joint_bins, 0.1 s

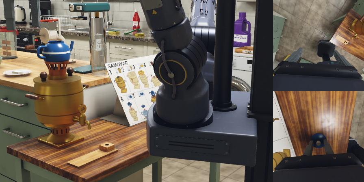R joints 83 50 11 84 -26 30 58, 180 -645 751, 0 0 -100, -91 40 0, 36. L joints -9 16 1 77 -20 90 10, 461 242 1214, 0 0 -100, 0 -100 0, 110. Torso joints 577. Base. Camera -104 1183 1289, 26 -94 -23, -96 -27 0

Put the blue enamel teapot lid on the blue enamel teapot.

128 128 128 128 128 128 128 0 128 128 128 128 128 128 128 255 128 128 128 128
